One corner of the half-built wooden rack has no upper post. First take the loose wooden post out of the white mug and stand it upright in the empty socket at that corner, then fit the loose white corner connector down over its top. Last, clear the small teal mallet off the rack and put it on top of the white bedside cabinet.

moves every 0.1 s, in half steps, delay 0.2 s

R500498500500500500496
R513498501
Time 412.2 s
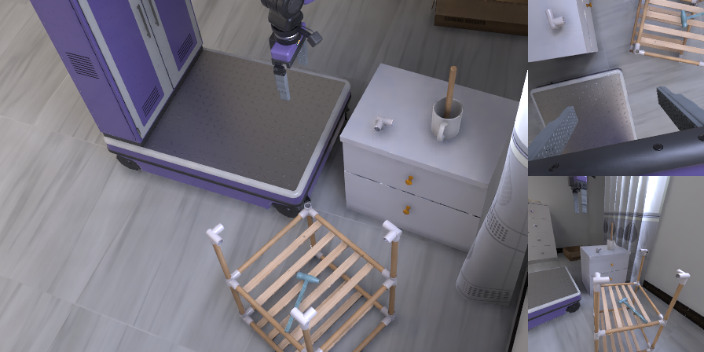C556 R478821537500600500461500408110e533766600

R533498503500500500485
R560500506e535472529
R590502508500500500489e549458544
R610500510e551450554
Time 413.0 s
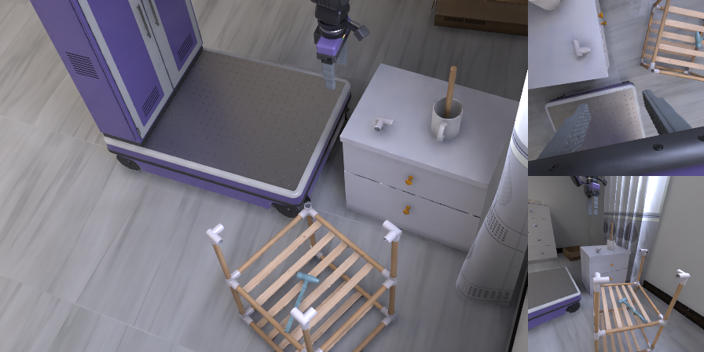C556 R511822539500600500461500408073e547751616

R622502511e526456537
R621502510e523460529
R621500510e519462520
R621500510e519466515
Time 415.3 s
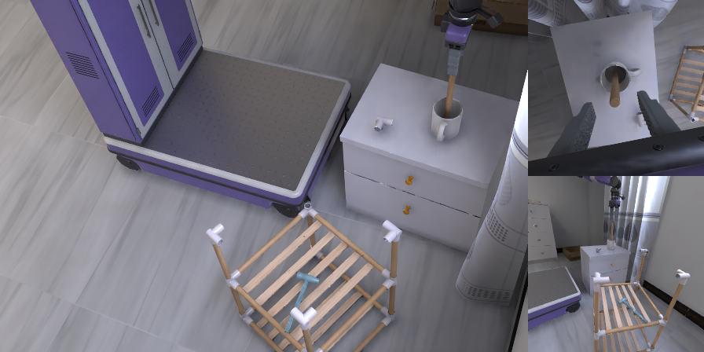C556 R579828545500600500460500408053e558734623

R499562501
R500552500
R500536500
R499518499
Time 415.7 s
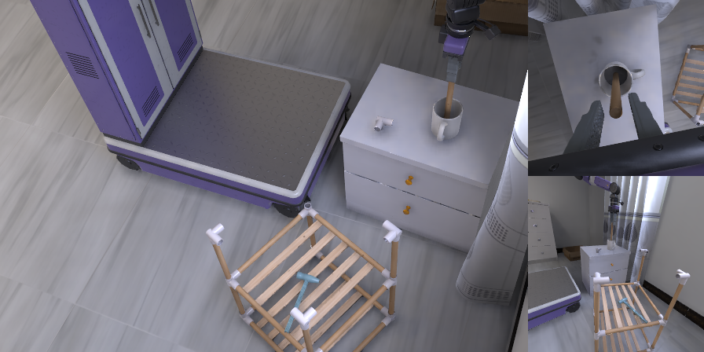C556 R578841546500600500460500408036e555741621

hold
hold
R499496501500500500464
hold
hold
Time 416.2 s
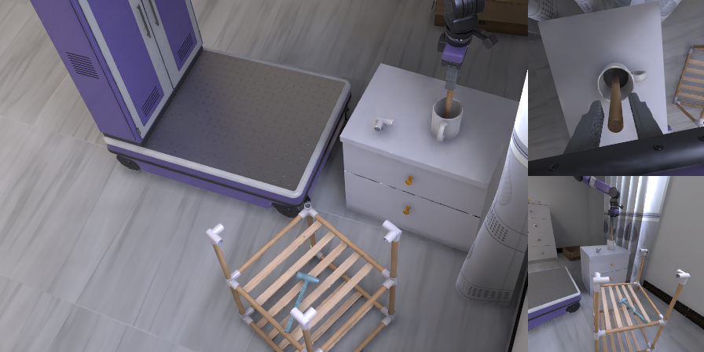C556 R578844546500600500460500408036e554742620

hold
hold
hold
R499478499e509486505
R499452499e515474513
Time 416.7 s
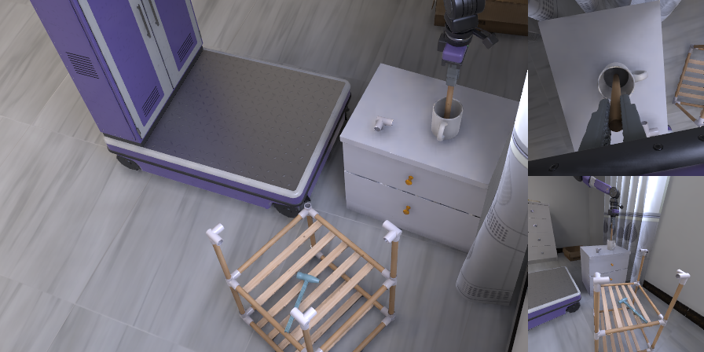C556 R578844546500600500460500408015e554742620

R500420500e518464522
R500396500e521454527
R496382499500510503500e525442526
R486386495497522506500e524442519
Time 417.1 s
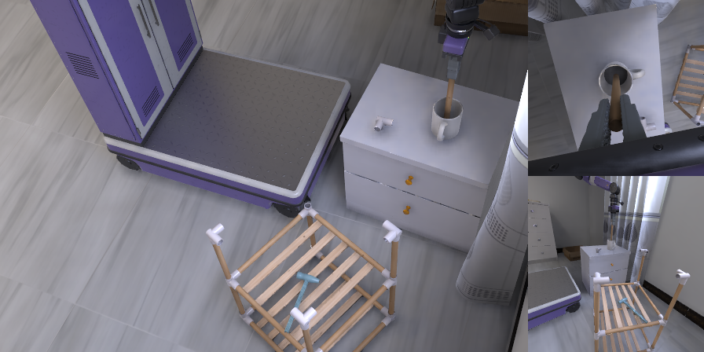C556 R578831546500600500460500408015e558734624

R450434484496532507500e513468506
R414492470496538507500
R398538464495544509500
R399560462493550510500
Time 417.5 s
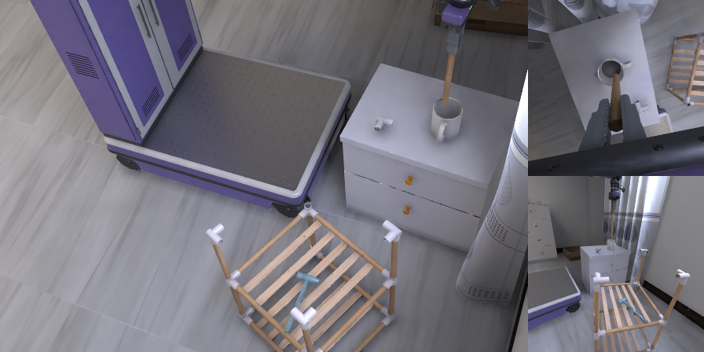C556 R571813543496600498444496417015e561727626

R401568464491552510500
R399568465489552509500e487536467
R399568465488554508500e487534464
R401568464486556506500e485538460
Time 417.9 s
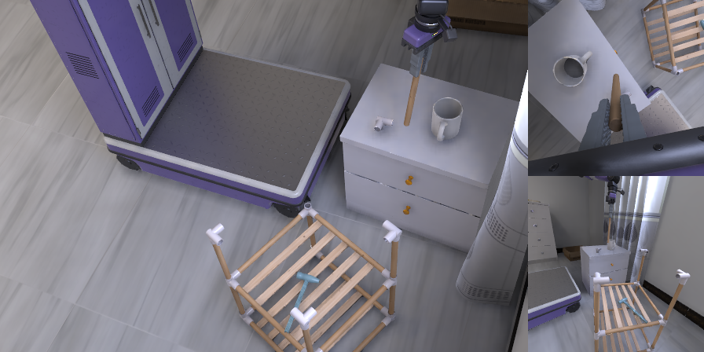C556 R548827535488599495418487444015e558736619

R402568465485556508500e482538457
R401566466483554506500e479538454
R401566466483550506500e475540453
R402566465483548506500e471542449
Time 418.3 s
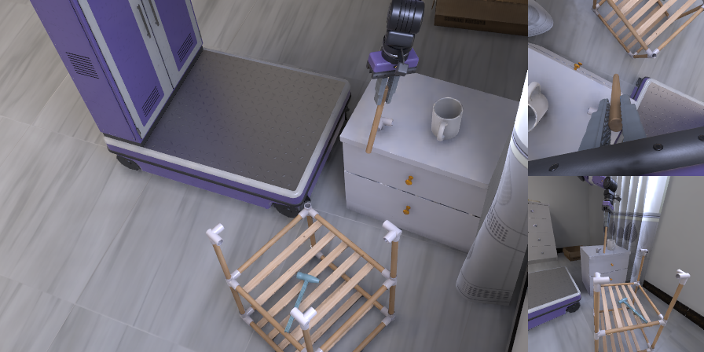C556 R526843528479598492403478486015e554744609

R404566466483544504500
R406568466483540504500e442562466
R416566470486534503500e417578487
R434564478487528502500e411576497
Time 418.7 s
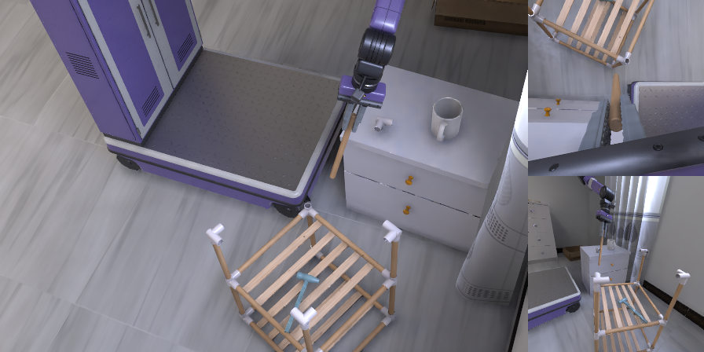C556 R504859520472595489406475524015e545756598

R463554488e425556502
R490542496499504499500e448536504
R500522500e473518503
hold
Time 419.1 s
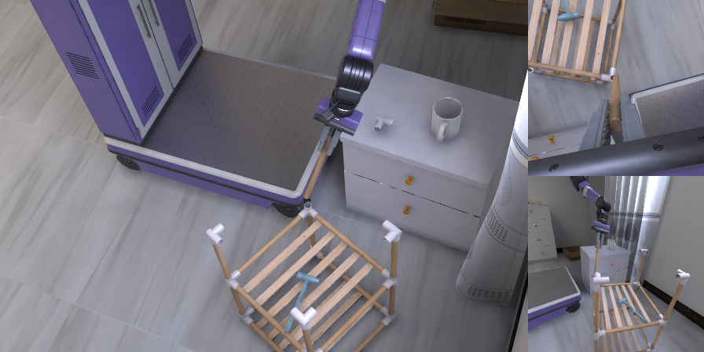C556 R493872516468594487412475541015e529768598

hold
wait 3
R501498501
hold
hold
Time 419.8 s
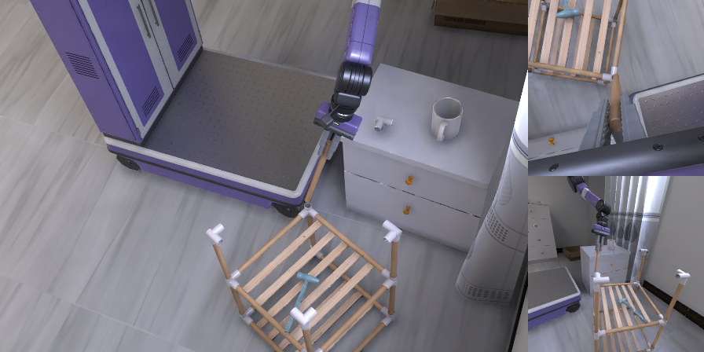C556 R493874516468594488412476541015e528769598

hold
R500498500e489506506
Re471516514
Re458522519
Re454524518
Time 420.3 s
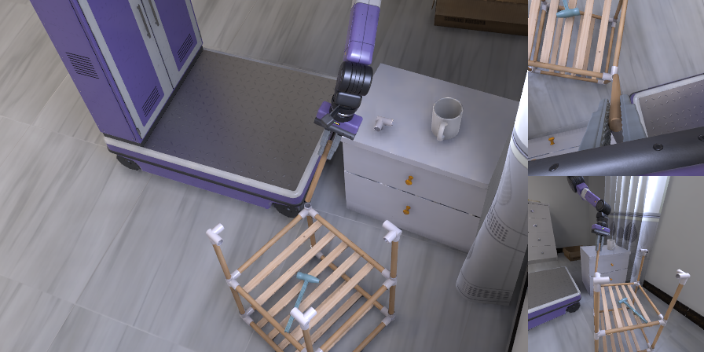C556 R493874516468594488412476541015e525771600

Re451522515
Re451520512
Re451520509
Re451518507
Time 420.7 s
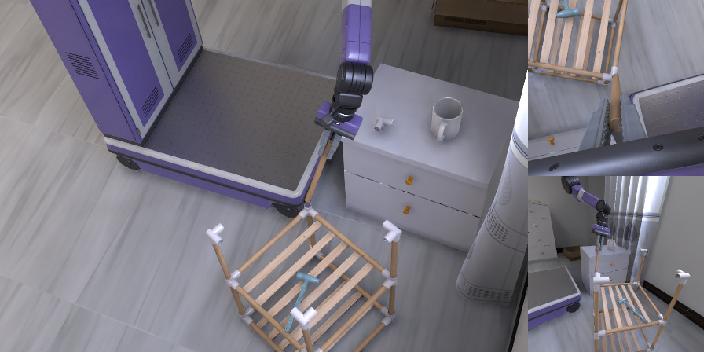C556 R493874516468594488412476541015e514776603

Re451516504
Re450514501
R500498500500500500500e452512499
Re456510498
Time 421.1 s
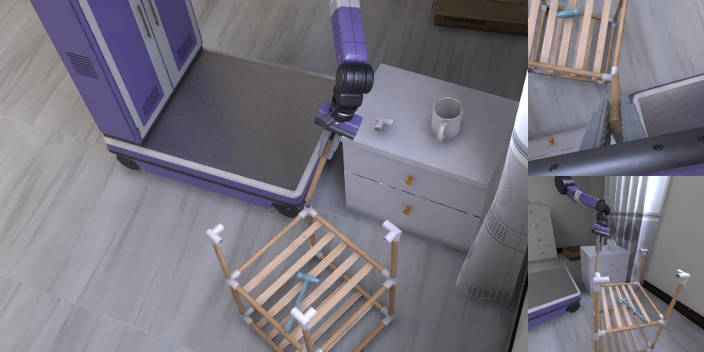C556 R493874516468594488412476541015e503780603

Re459510495
Re462508495
Re466506493
R497504500e470504492
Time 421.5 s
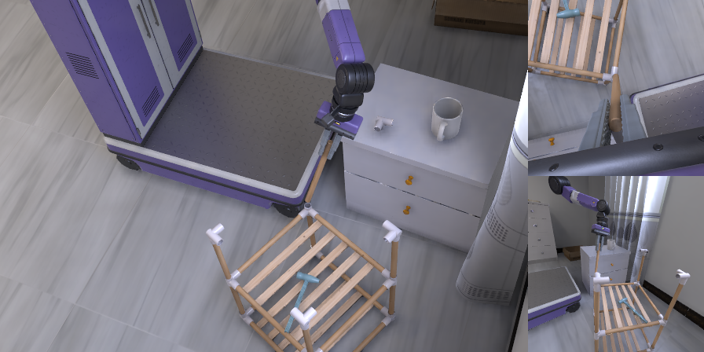C556 R493874516468594487412476541015e494782602

R494514500e477502490
R496522499e484502488
R497522497e487502488
R499518499e490500491
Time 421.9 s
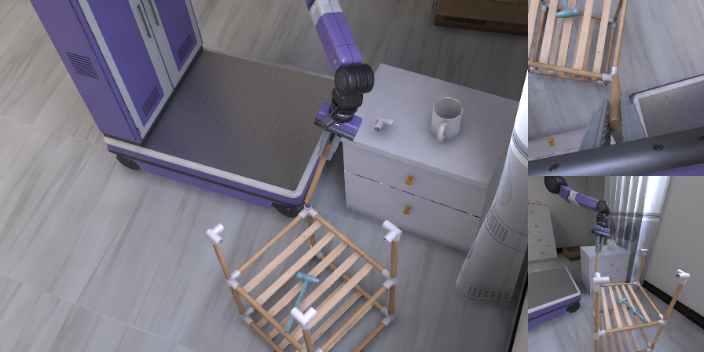C556 R492877516468594487412476541015e489783600

R500512500e493500493
R501506501e494500497
R503502503e497500500
R506500503e500498500
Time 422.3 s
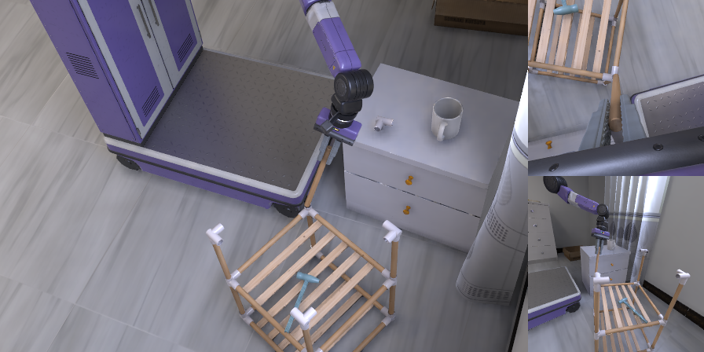C556 R492881516468594487412476541015e487783598

R506498503e501498501
R496496499501500496500e502500504
R484494494502500489500
R474492490506500484500
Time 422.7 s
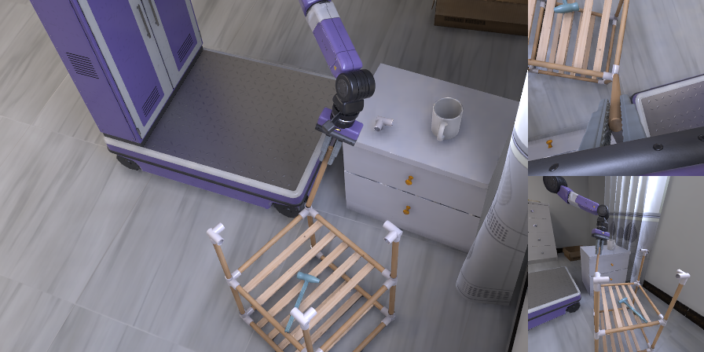C556 R493881516468594488412476541015e487783598

R468492487509500481500
R462494485508500480500
R464496486509500478500
R467496486509500481500
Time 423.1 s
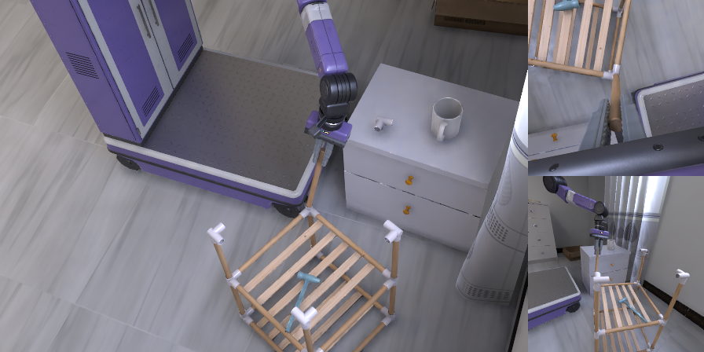C556 R487880514481598492409486540015e485783597

R467498486508500483500
R471502490506500484500
R478506491505500488500
R486508495503500494500
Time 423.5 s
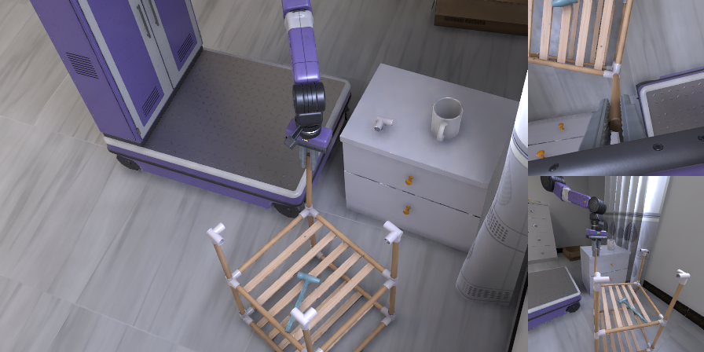C556 R479880511495600498408497539015e478783591

R493510499500500497500
R497510500
R499508499
R500506500
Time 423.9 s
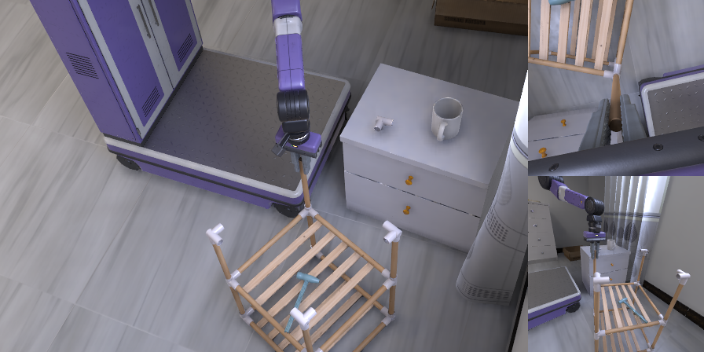C556 R477882510500600500408500539015e475783589

R500504500
R500502500
hold
hold
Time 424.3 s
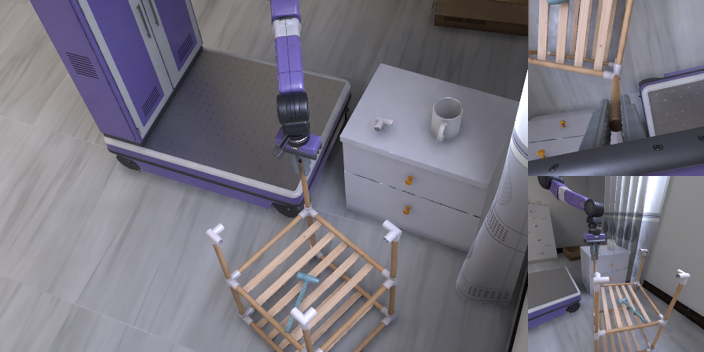C556 R477883510500600500408500539015e475782588

R500502500500500500525
hold
hold
hold
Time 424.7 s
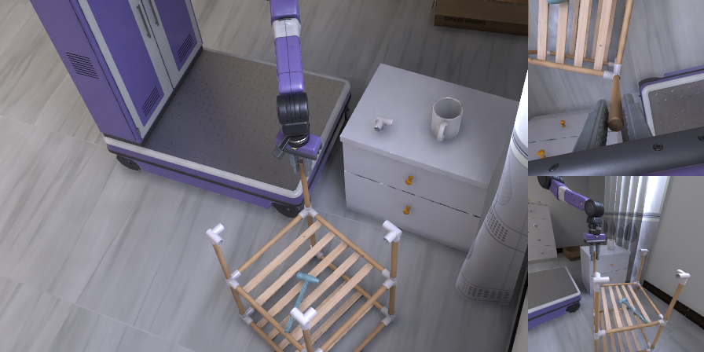C556 R477884510500600500408500539040e474782588

hold
hold
hold
hold
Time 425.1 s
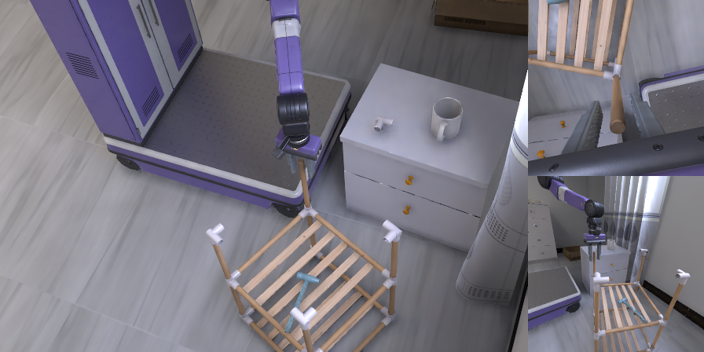C556 R477884510500600500408500539040e474782588

hold
R499476501
R501452501500500500505
R512432508
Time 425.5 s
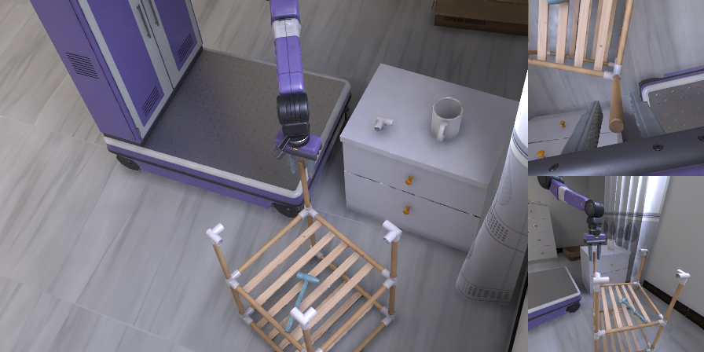C556 R477882510500600500408500539040e475783589

R528422520500500500513
R559450543
R588486564500500500509e579492561
R601508573e584486565
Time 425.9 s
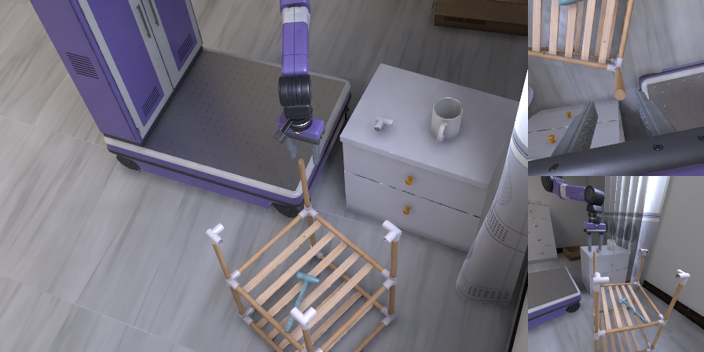C556 R484868514500600500408501539054e486783598

R603514572501500501508e571484562
R601514570e558482558
R600514572e551480557
R600514572e545478554
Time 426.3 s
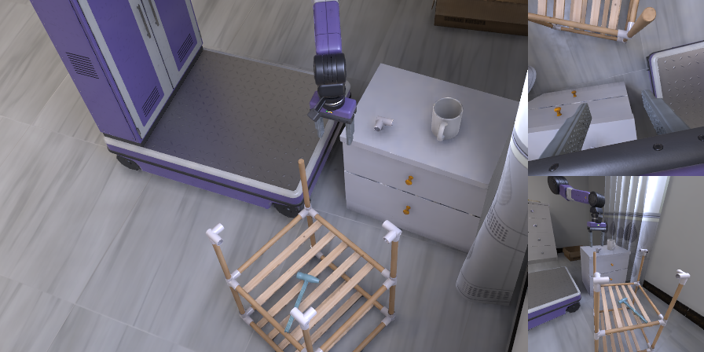C556 R506871530500600500408500539071e502779612

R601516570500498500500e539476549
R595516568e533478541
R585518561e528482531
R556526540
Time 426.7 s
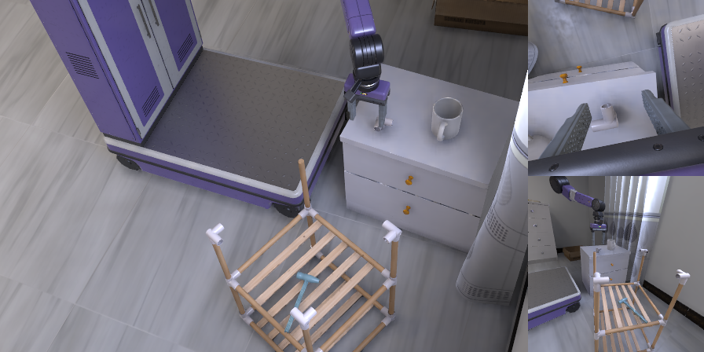C556 R528875546500600500408500539071e511774623

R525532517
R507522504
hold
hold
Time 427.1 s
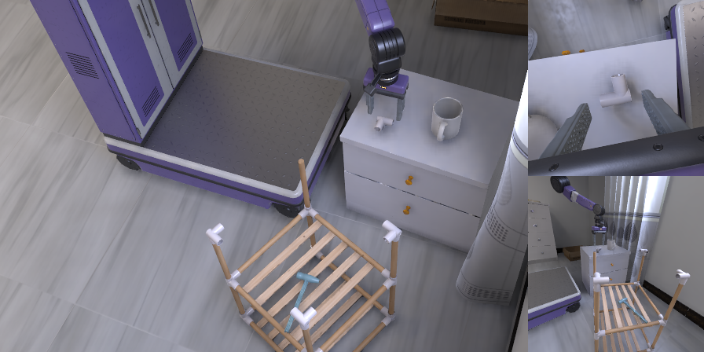C556 R536881551500600500408500539071e512774623

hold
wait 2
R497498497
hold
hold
